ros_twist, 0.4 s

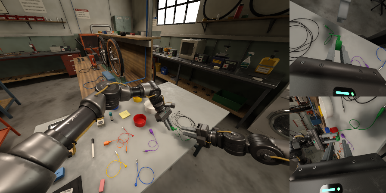R 523 -143 126, 45 79 -42, -21 -37 -91, 28. L 559 -67 98, -32 -54 -78, -85 52 0, 17. Base. Camera 138 17 602, 81 16 -56, 19 -98 0

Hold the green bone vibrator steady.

right_twist: {linear: {x: -0.001, y: 0.004, z: 0.000}, angular: {x: 0.00, y: 0.00, z: 0.00}}
right_gripper: {position: 0.028}
left_twist: {linear: {x: 0.003, y: 0.000, z: -0.001}, angular: {x: -0.02, y: 0.01, z: 0.01}}
left_gripper: {position: 0.010}
cmd_vel: {linear: {x: 0.000, y: 0.000}, angular: {z: 0.000}}
